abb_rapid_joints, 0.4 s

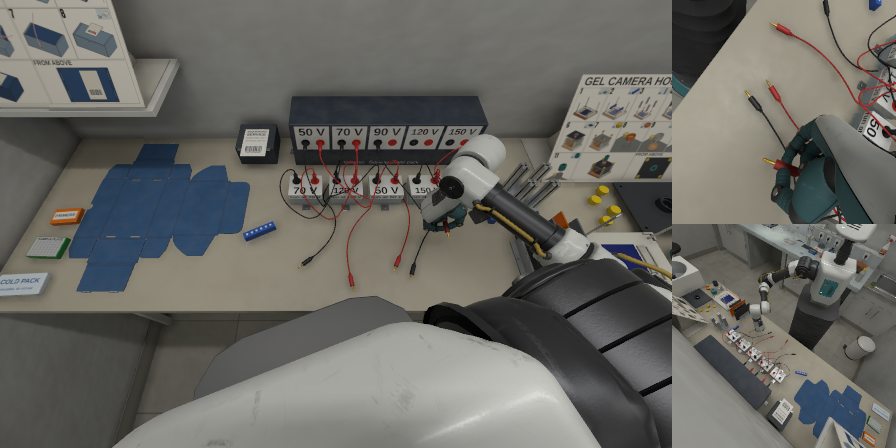R joints -15 53 123 55 -93 -39, 272 -399 105, -25 -47 -84, 34 77 -54, 0, tips 18 38 105, 18 57 108, 7 45 63, -10 43 56, -22 41 51. Torso joints 428. Base. Head -20 60. Camera 54 -28 713, 46 -17 -87, -34 -94 0
MoveAbsJ [-14.8,53.0,122.9,54.9,-93.3,-38.7], vmax, fine, tool0;
g_MoveTo 0.0;
Set_thumb [18.2,37.5,105.1];
Set_index [18.4,57.1,108.4];
Set_middle [6.7,44.5,62.8];
Set_ring [-10.0,43.1,55.6];
Set_little [-21.8,41.5,51.0];
Set_torso [427.7];
Set_base [0.0,0.0,0.0];
Set_head [-20.1,60.2];

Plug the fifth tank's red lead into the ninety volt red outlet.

MoveAbsJ [-14.2,44.9,130.1,30.0,-94.0,1.6], vmax, fine, tool0;
g_MoveTo 0.4;
Set_thumb [22.2,63.5,85.1];
Set_index [26.1,28.3,83.0];
Set_middle [6.8,44.6,62.7];
Set_ring [-10.2,43.4,55.4];
Set_little [-21.4,41.5,51.0];
Set_base [-0.1,0.0,0.0];
